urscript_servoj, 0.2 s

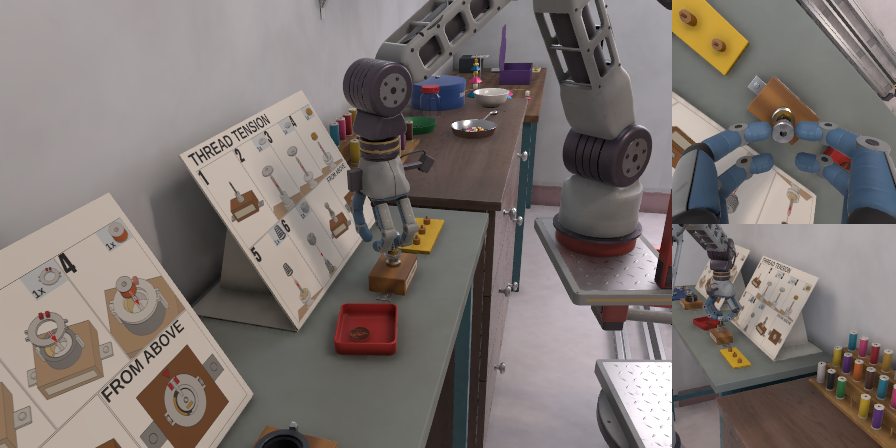R joints -37 24 96 0 60 -82, 761 334 73, 0 0 -100, -48 88 0, 22, tips 19 -19 131, 18 19 130, -18 19 130, -18 -19 130. Torso joints 276. Base. Camera 729 1150 484, 12 -90 -41, -99 -10 -7
servoj([-0.6454, 0.4242, 1.6692, -0.0039, 1.0520, -1.4281])
rq_move(210)
set_thumb([0.019, -0.019, 0.131])
set_index([0.018, 0.019, 0.130])
set_middle([-0.018, 0.019, 0.130])
set_ring([-0.018, -0.019, 0.130])
set_torso([0.276])
set_base([0.000, 0.000, 0.0000])

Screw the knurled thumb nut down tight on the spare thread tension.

servoj([-0.6561, 0.4253, 1.6674, 0.0062, 1.0574, -1.9109])
rq_move(209)
set_thumb([0.019, -0.020, 0.130])
set_ring([-0.018, -0.018, 0.131])
set_base([0.000, 0.000, 0.0004])
